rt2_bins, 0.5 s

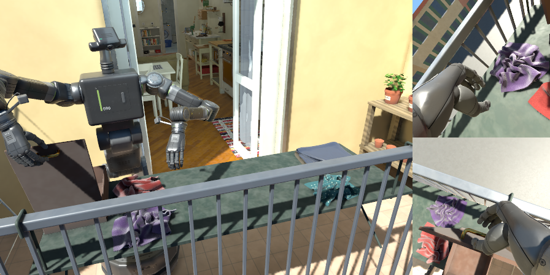R 546 -268 1180, -49 48 -73, 81 -7 -59, 34, tips 15 22 124, 21 71 126, 4 71 125, -12 72 121, -28 74 109. L 465 194 982, 0 0 -100, -86 51 0, 31, tips 15 -23 124, 21 -69 126, 4 -70 125, -12 -70 121, -27 -73 110. Base. Camera 1576 -33 1623, -86 30 -42, 34 94 -4

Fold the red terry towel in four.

0 119 130 165 101 88 143 164 128 128 128 128 128 128 128 128 128 128 128 128 128 128 128 128 128 128 128 128 128 172 128 128 128 128 128 128 128 128 128 128 128 128 128 128 128 128 128 128
